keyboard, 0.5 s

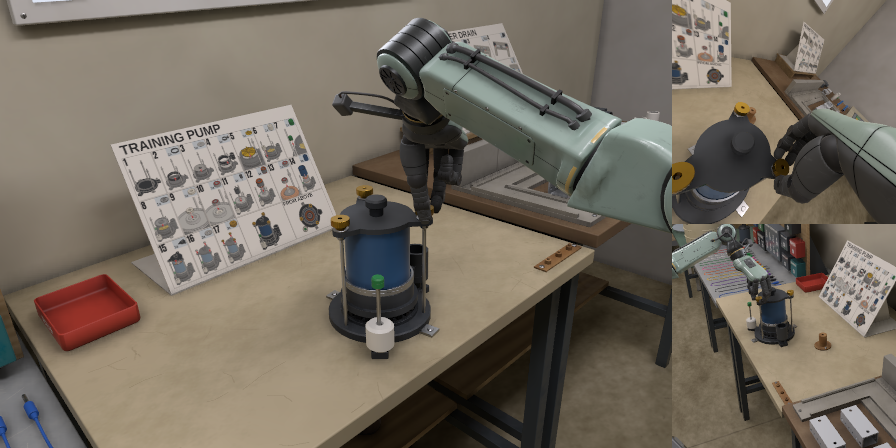R 115 314 763, -1 100 1, 40 0 92, 23, tips 13 34 148, 33 74 149, 7 77 150, -13 52 67. Base. Camera 516, -2 40 91, 100 6 0

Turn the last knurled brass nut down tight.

> a1 r8 z2 thumb -1 0 0 index 0 -1 0 middle 0 -2 0
